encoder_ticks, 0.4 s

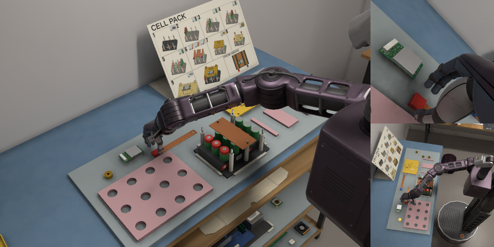R joints 83 -14 -103 52 55 -62 74, 580 188 906, 0 0 -100, 99 11 0, 31, tips 13 17 105, 20 60 106, 5 60 106, -8 34 55, -18 33 50. Torso joints 677. Base. Camera -198 542 1708, 66 -39 -65, -54 -84 -4
2990,1885,872,2645,2668,1341,2894,31,13,17,105,20,60,106,5,60,106,-8,34,55,-18,33,50,677,0,0,2048

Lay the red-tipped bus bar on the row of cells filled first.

2985,1879,872,2630,2668,1347,2887,28,13,19,105,20,59,105,5,60,105,-8,34,56,-17,33,50,677,0,0,2048
